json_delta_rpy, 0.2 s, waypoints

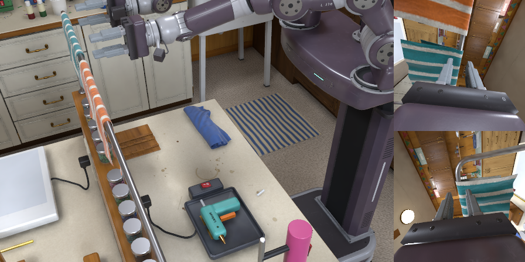R 735 -237 1273, 100 1 0, 0 0 -100, 32. L 732 -44 1272, 100 1 -1, 1 -1 100, 32. Base. Camera 823 925 1780, -25 -72 -64, -93 36 -4

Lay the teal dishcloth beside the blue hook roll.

{"right": {"position": {"x": 5.6, "y": -2.2, "z": 0.0}, "rotation": {"roll": -0.1, "pitch": 0.4, "yaw": 0.0}}, "left": {"position": {"x": 6.3, "y": -0.3, "z": 0.0}, "rotation": {"roll": 0.2, "pitch": 0.3, "yaw": 0.4}}, "base": {"forward": -0.1, "left": -0.4, "turn_left": 0.0}}
